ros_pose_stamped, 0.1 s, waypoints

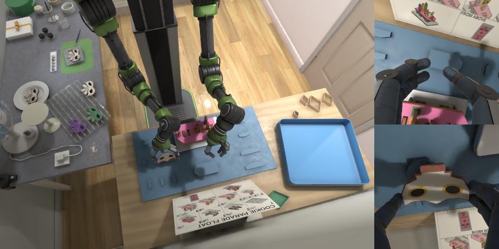R 608 -91 65, 44 7 -90, -1 100 7, 97, tips 0 -59 145, 12 55 147, -12 56 146. L 676 145 201, 39 0 -92, 16 -99 6, 19, tips 0 19 145, 12 -18 146, -12 -18 147. Base. Camera 904 -37 1172, -38 8 -92, 23 97 -1
right_pose: {position: {x: 0.6082, y: -0.0909, z: 0.0653}, orientation: {x: 0.001, y: 0.973, z: 0.036, w: 0.226}}
right_gripper: {position: 0.0973}
right_thumb: {thumb_x: 0.0000, thumb_y: -0.0587, thumb_z: 0.1452}
right_index: {index_x: 0.0115, index_y: 0.0548, index_z: 0.1468}
right_middle: {middle_x: -0.0115, middle_y: 0.0565, middle_z: 0.1464}
left_pose: {position: {x: 0.6760, y: 0.1454, z: 0.2009}, orientation: {x: 0.977, y: 0.084, z: 0.198, w: 0.016}}
left_gripper: {position: 0.0192}
left_thumb: {thumb_x: 0.0000, thumb_y: 0.0186, thumb_z: 0.1452}
left_index: {index_x: 0.0115, index_y: -0.0176, index_z: 0.1465}
left_middle: {middle_x: -0.0115, middle_y: -0.0178, middle_z: 0.1471}
base: {forward: 0.0000, left: 0.0000, turn_left: 0.000}

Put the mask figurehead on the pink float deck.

right_pose: {position: {x: 0.6128, y: -0.0884, z: 0.0796}, orientation: {x: -0.029, y: 0.953, z: 0.057, w: 0.297}}
right_gripper: {position: 0.0828}
right_thumb: {thumb_x: 0.0000, thumb_y: -0.0532, thumb_z: 0.1461}
right_index: {index_x: 0.0115, index_y: 0.0517, index_z: 0.1464}
right_middle: {middle_x: -0.0115, middle_y: 0.0515, middle_z: 0.1468}
left_pose: {position: {x: 0.6766, y: 0.1453, z: 0.2008}, orientation: {x: 0.976, y: 0.085, z: 0.198, w: 0.014}}
left_thumb: {thumb_x: 0.0000, thumb_y: 0.0183, thumb_z: 0.1452}
left_index: {index_x: 0.0115, index_y: -0.0169, index_z: 0.1465}
left_middle: {middle_x: -0.0115, middle_y: -0.0175, middle_z: 0.1471}
base: {forward: 0.0000, left: 0.0000, turn_left: 0.001}
